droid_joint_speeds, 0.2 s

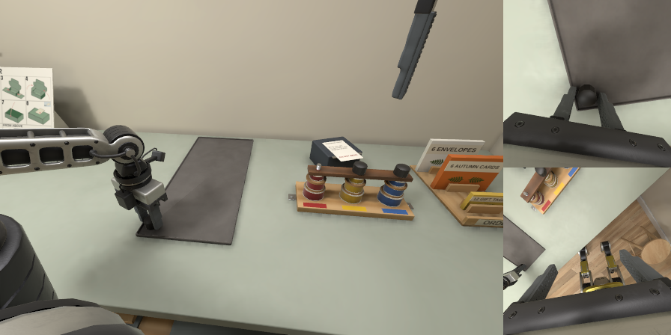R joints 130 6 -92 69 -53 105 -112, 398 15 380, 0 0 -100, 0 -100 0, 110. L joints 81 105 -99 116 -96 74 20, 268 478 24, 0 0 -100, 14 -99 0, 39. Torso joints 357. Base. Head 37 35. Camera 110 53 447, 65 49 -57, 60 -80 0

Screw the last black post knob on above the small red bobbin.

[0.00, 0.00, 0.00, 0.00, 0.00, 0.00, 0.00, 0.00, 0.00, 0.00, 0.00, 0.00, 0.00, 0.00, 0.00, 0.79, 0.000, 0.000, 0.000, 0.00, 0.00, 0.00]
